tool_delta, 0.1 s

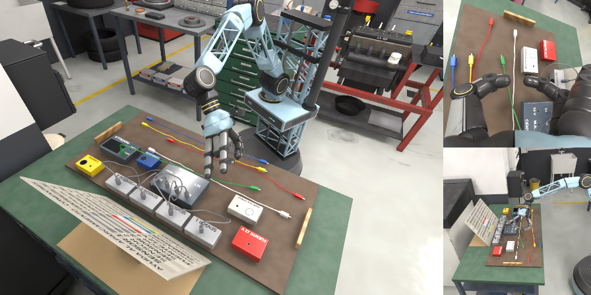R 73 572 550, 45 71 -54, -49 -30 -82, 23, tips 0 -24 158, 30 123 158, 0 22 160, -30 122 159. Base. Camera 704, 3 68 73, 100 -5 0

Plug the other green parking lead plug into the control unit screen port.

R513477557503504520500t500500500i500502499m500500500r500503497 B500500500
